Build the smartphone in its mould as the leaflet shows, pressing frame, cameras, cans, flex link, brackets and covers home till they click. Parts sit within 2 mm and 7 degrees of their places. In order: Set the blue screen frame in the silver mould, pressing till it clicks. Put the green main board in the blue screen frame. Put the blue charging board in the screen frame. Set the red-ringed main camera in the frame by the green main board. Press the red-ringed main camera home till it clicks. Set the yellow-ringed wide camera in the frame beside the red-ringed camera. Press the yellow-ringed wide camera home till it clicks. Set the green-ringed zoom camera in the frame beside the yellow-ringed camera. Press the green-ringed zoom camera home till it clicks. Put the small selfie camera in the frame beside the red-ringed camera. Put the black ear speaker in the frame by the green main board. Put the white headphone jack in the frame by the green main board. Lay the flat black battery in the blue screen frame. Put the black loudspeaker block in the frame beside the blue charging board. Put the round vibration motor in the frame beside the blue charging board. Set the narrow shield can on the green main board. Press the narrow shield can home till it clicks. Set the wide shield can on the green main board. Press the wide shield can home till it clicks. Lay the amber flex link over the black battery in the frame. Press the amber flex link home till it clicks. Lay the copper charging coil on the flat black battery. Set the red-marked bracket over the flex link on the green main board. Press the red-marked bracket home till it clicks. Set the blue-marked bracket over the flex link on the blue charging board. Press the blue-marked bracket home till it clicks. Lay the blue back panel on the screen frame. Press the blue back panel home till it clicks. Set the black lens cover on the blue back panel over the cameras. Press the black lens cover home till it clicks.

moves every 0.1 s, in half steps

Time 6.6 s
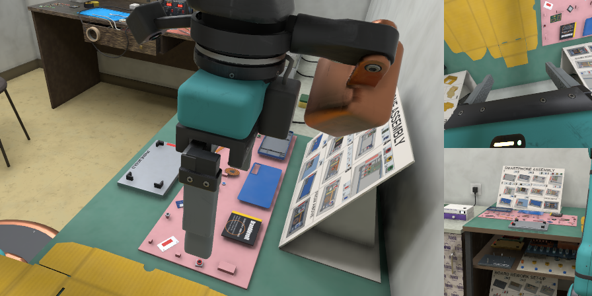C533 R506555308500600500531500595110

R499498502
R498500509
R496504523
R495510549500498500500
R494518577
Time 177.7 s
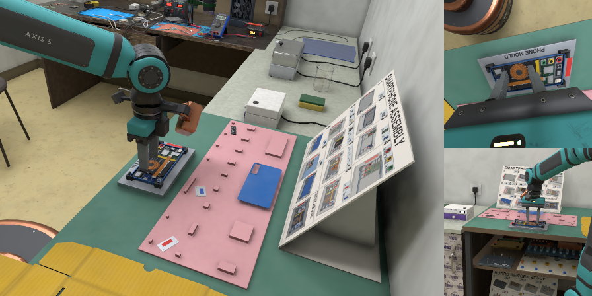C533 R468625415498600501525500597041

R512486455501444498512
R520490440501424498500
R520494430501410498500
R523496425501402498500
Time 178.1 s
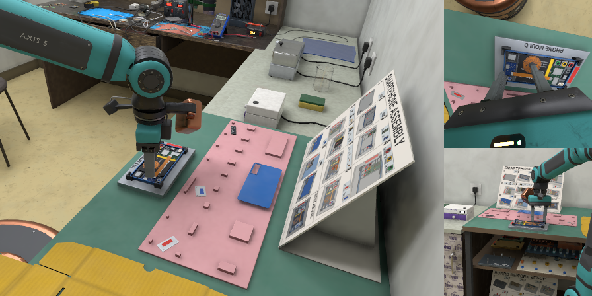C533 R471623406499600501485499599053

R524498420501396498500
R524498420501396498500
R524498420498394499500
R525498422498396499500
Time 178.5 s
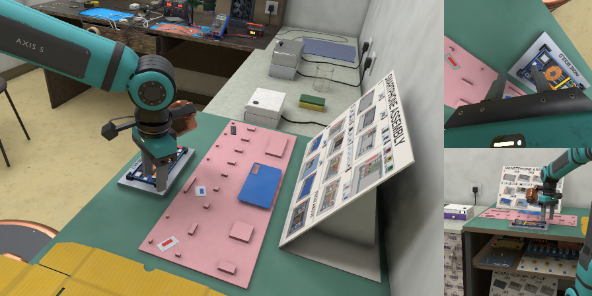C533 R475623394499600501435498576053

R525498422498394499500
R527498420501396498500
R525498419501394498500
R524496420501396498500
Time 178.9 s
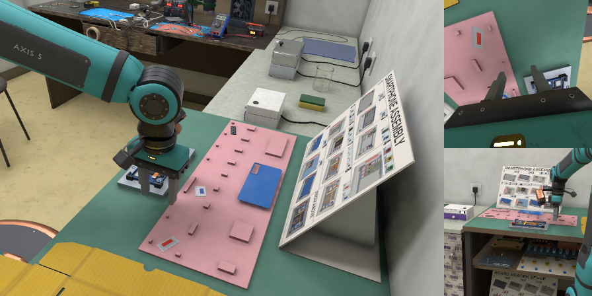C533 R479623381499600501404499528053

R524496420498394499500
R524498420498396499500
R525498422498396499500
R524498423498400499500
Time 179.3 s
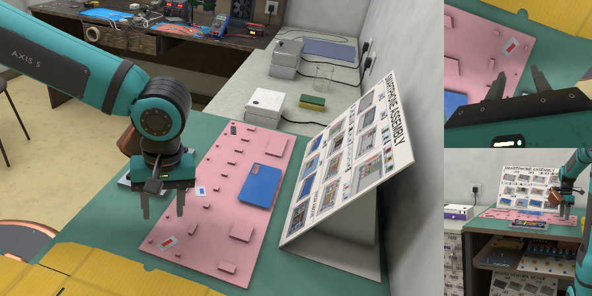C533 R484623369500600501404500473053

R522498429498406499500
R518498442498424499500
R512498458498442499500
R505498476
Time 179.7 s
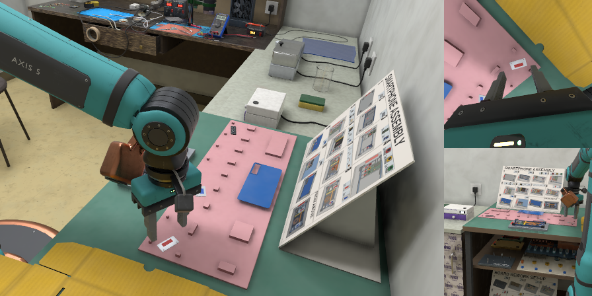C533 R487623360500600501423500436053

hold
R498498496499494502500
hold
R500498500
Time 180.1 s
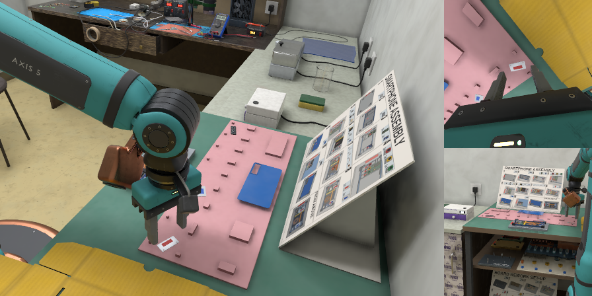C533 R487623359500600500426500433053

hold
hold
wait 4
R497508500501500498490
R497520500
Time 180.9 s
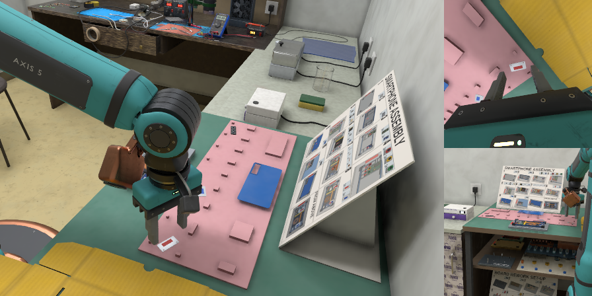C533 R487623359499600500426499433053

R497534500
R497540500
R497536500
R497526500
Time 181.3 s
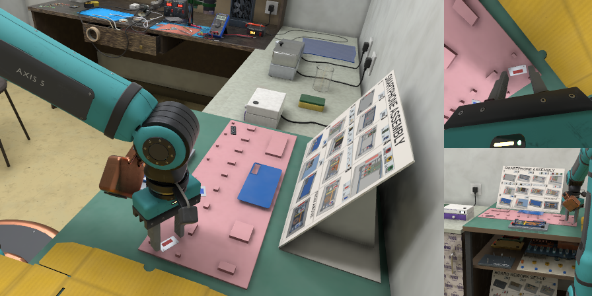C533 R487629359500600501426500433043

hold
hold
hold
hold
hold
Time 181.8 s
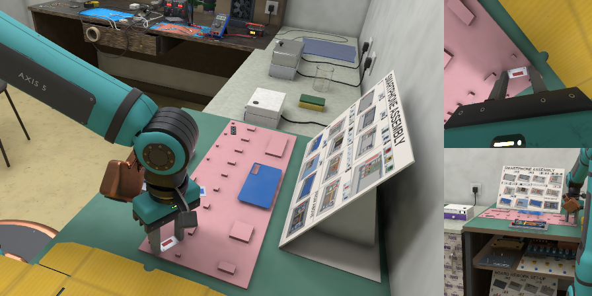C533 R487631359500600500426500433043

R500500500500500500497
R500500500501500498500
hold
R500500503
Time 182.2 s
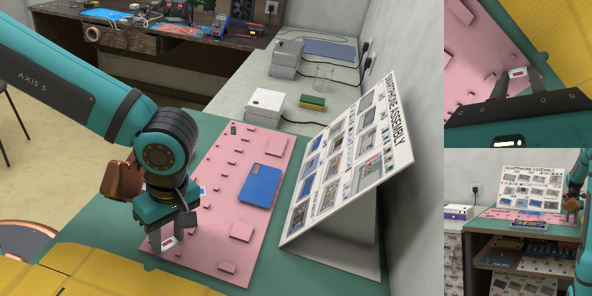C533 R487631359500600501426500433040

R502500504501506498500
R503500505501514498500
R503500505501526498500
R503500505501538498500
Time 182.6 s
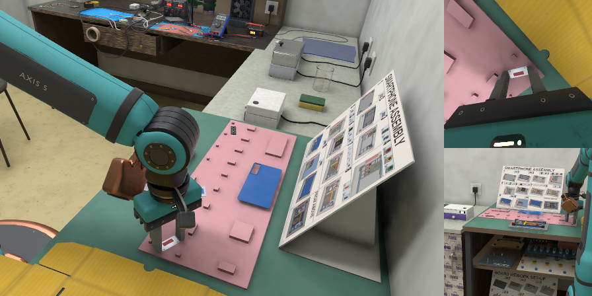C533 R487631360500600501421501439040

R503500503500548500500
R503500503500554500500
R503500503500556500500
R505500504501554498500
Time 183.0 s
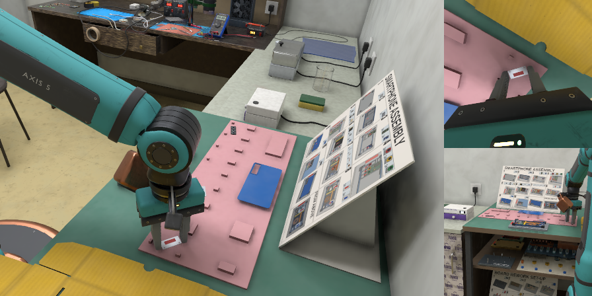C533 R488631360500600500407500464040

R509500502501550498500
R511500502500544500500
R514500502499540502500
R514500502500538503500
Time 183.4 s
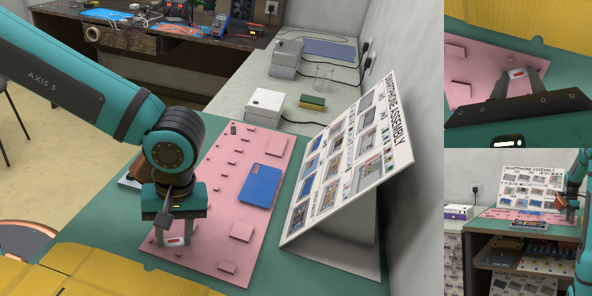C533 R490631360500600500401500487039

R511500502500542503500
R509500502500548503500
R503500500500552500500
R496500502500552500500
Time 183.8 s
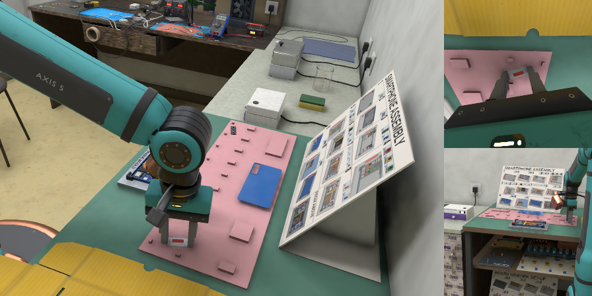C533 R491631360499600500401499512040

R488500505500544500500
R481500507500536500500
R474500509500524500500
R467500511500514500500
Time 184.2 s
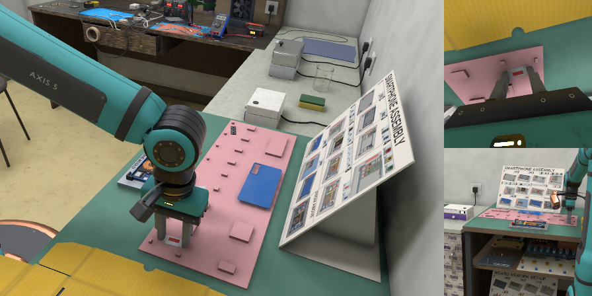C533 R489631361499600500405499531040

R463500513
R459500514
R459500514
R460500513
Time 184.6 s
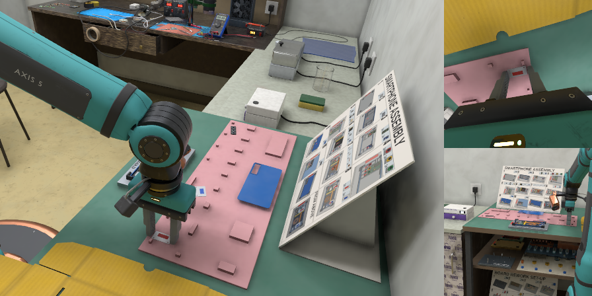C533 R483631363499600500405499532040

R463500513
R467500511
R474500509
R482500506
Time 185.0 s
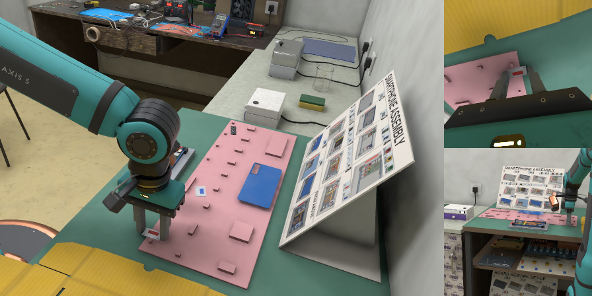C533 R478631365499600500405499533040

hold
R493500502
hold
hold
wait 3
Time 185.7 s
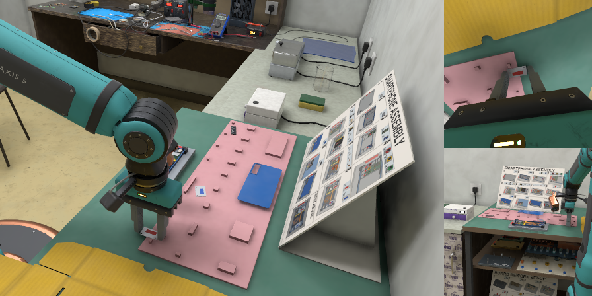C533 R477631365499600500405499533040

hold
R497490500500500500503
R497480500500502500500
R497464500500510500500
R497456500500522500500
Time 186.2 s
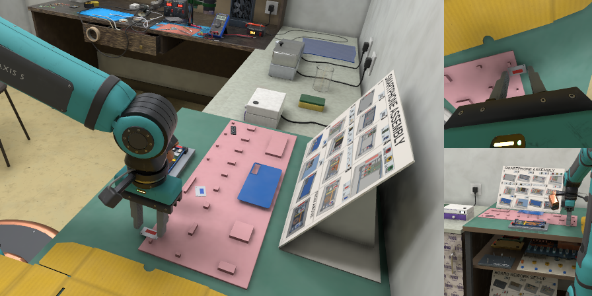C533 R477629365499600500406499534040

R496458502500544500500
R494468500500566500492
R492482501500586500500
R490490502498598499500
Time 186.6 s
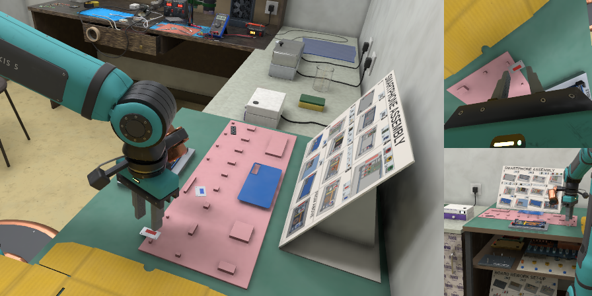C533 R477624365499600501424499565035

R490496502498604499500
R490496502498606499500
R489498501500606500500
R489498501500606500500
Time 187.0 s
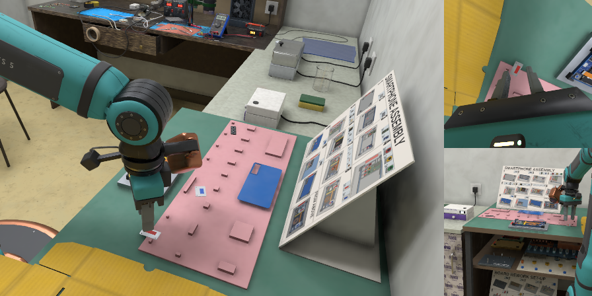C533 R476623366499600500465500594035

R489498504498602499500
R490498502498596499500
R492498503498578499500
R494498500500558500500
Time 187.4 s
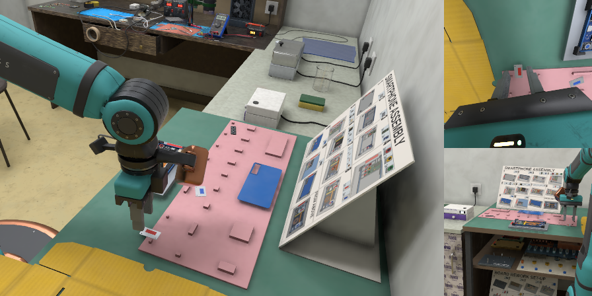C533 R474623366500600500521500598035

R496498502500536500500
hold
hold
hold
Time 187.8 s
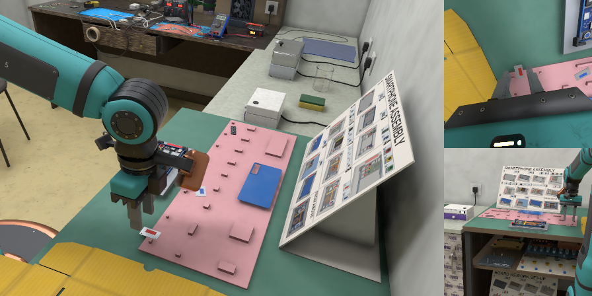C533 R474623366500600500532500595035

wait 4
R498508499500500500490
R498520499
R497534500
R497540500
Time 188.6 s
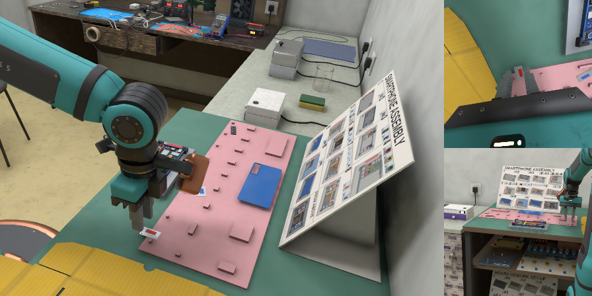C533 R474626366500600500532500595025

R497536500
R497528500
hold
hold
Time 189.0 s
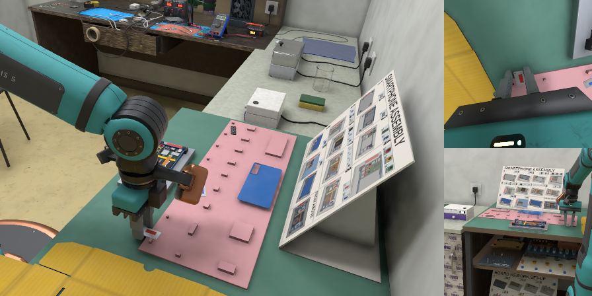C533 R474631366500600500532500595025

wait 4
R500498500500500500492
hold
hold
hold
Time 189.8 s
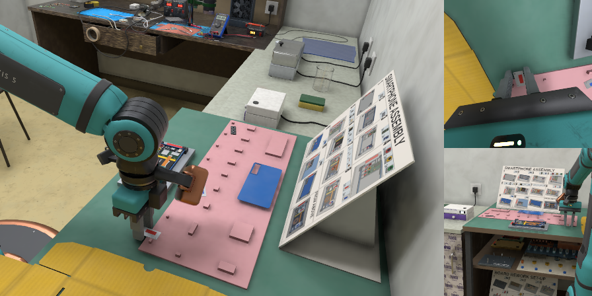C533 R474631366500600500532500595025

R497498500
hold
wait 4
R497490500
R499480502
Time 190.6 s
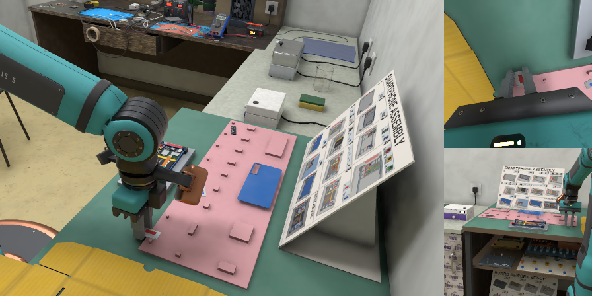C533 R474631366500600500532500595019

R499464510
R501454527
R501456557
R502466589
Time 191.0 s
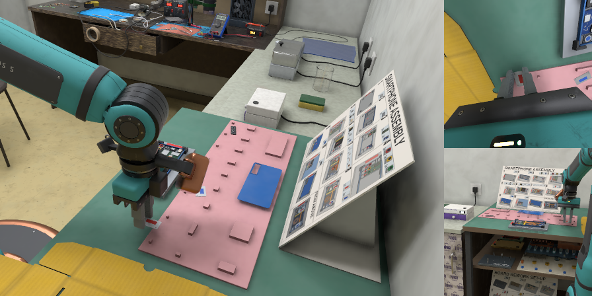C533 R474625369500600500532500595019

R502480620500498500500
R503490640
R503494653
R503498659501498498500
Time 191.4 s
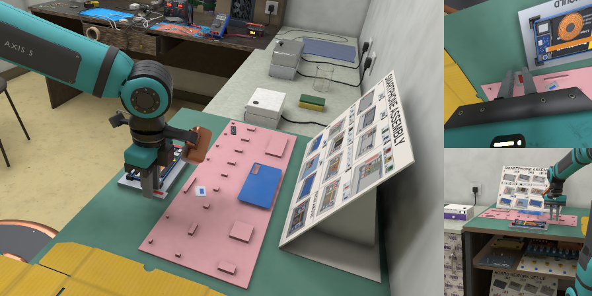C533 R475623389500600499531501595019

R503498659
R502500657
R502502647
R503504632503498500500
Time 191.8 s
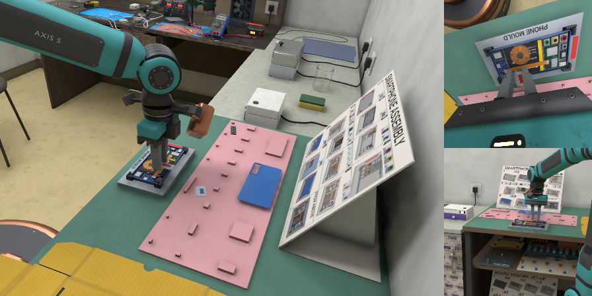C533 R475623413500600499530501595019

R500508601
R499508568
R499506538
hold
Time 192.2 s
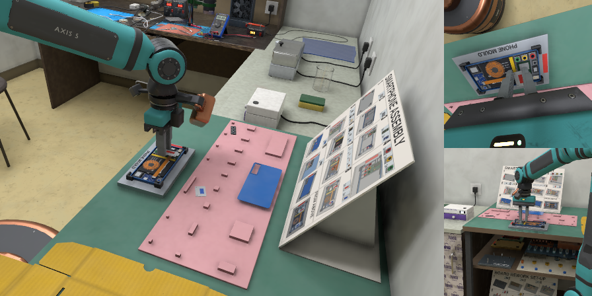C533 R475625426500600500530500596019

hold
hold
hold
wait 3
R498502499
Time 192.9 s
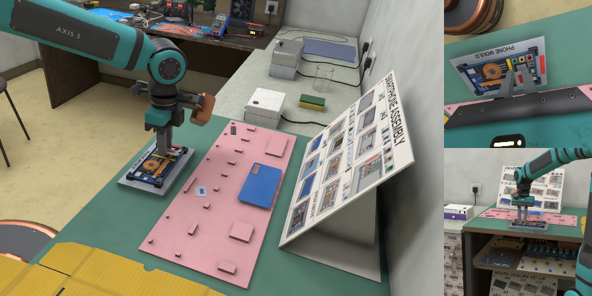C533 R476625428500600500530500596019

R497506497
R497510497
R497510497
R498506499
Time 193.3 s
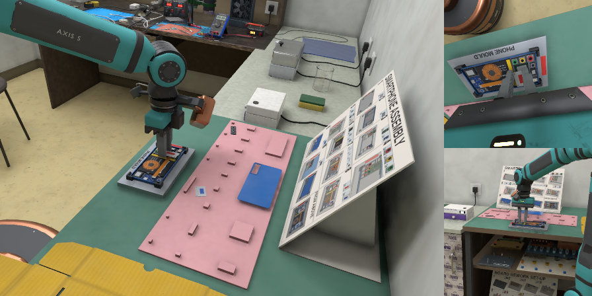C533 R476627427500600500530500595019

hold
hold
hold
R498498499500500500504
hold
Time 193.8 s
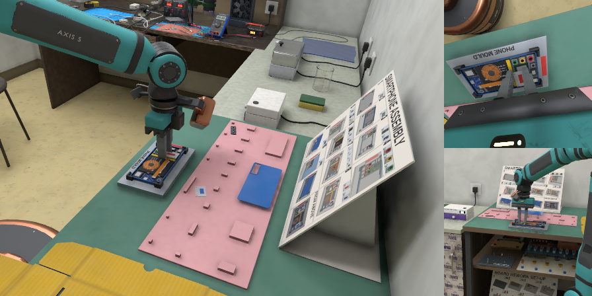C533 R476627427500600500530500595020

hold
R498494499
R497492500
R497488500
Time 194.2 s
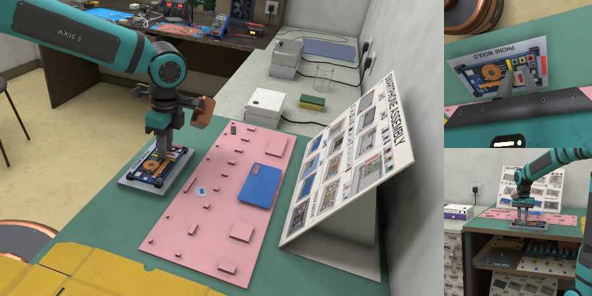C533 R476627427500600500530500595023

R497488500
R498490499
hold
hold
R498496499
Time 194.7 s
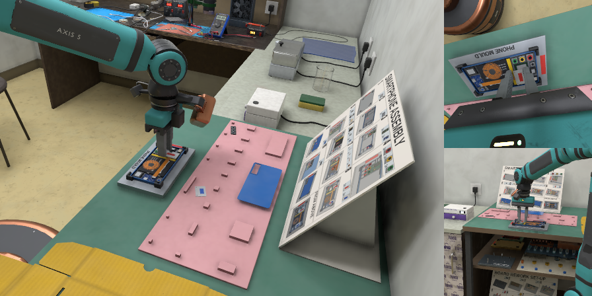C533 R476625427500600500530500595023

hold
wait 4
R505498497500500500477
R512498495
R518500492
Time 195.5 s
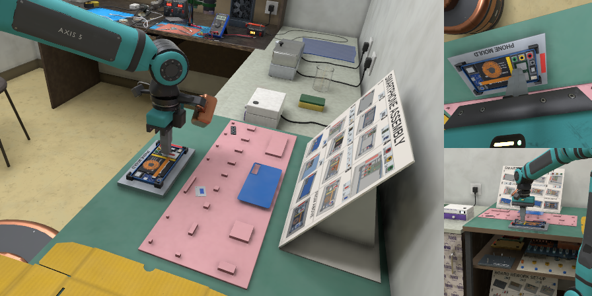C533 R476625427500600500530500595000

R519500493
R514504493
R508508497
R501516498
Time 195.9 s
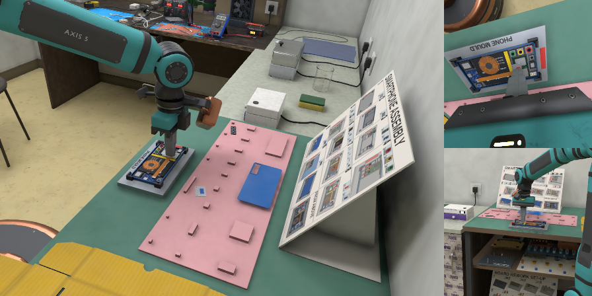C533 R479626426500600500530500595000

R498522499
R496522499
R498526499
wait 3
R497508500
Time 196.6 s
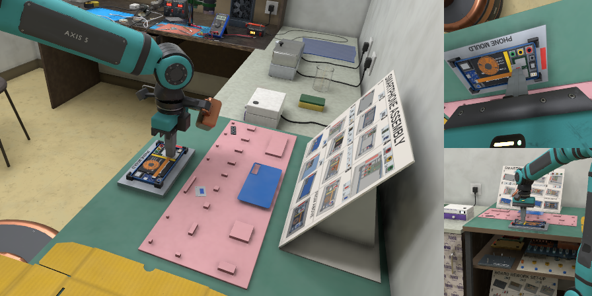C533 R479627426500600500530500595000

R500492497500498500500
R507482485500492500500
R522476466498484499540
R543474434498470499540
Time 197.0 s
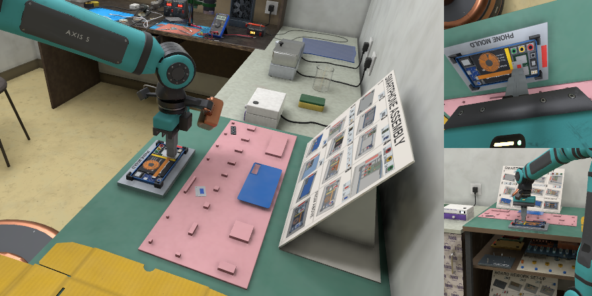C533 R481626424500600500527500596008

R567480407500458500540
R584488385500448500520
R590494377500446500500
R577496392498452499500
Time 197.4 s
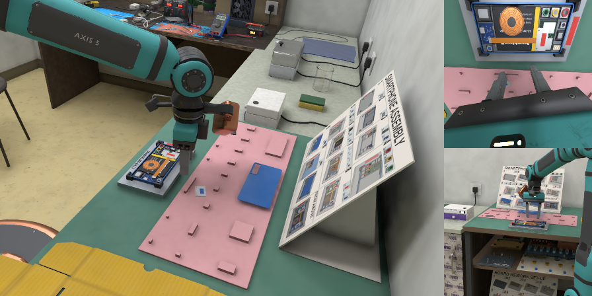C533 R492623409500600500502500600050

R558496418498464499500
R533496449498478499500
hold
hold
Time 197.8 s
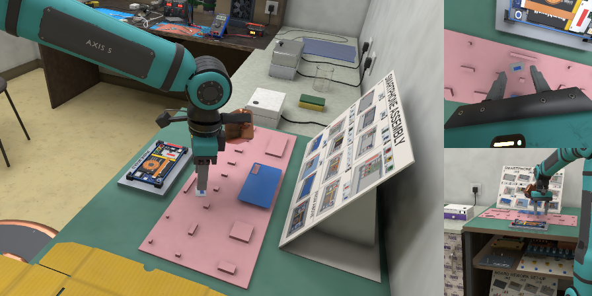C533 R500623399500600500486500599050

R500498497500498500500
hold
hold
hold
